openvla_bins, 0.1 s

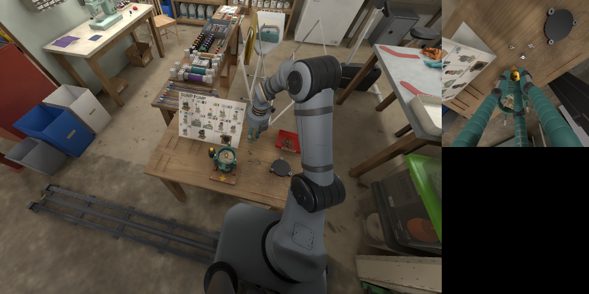R 162 -46 848, 0 54 84, 98 19 -12, 24. Base. Head 15 57. Camera 914, 0 -54 -84

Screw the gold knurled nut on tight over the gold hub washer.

111 132 118 128 123 121 0 128 128 128 128 128
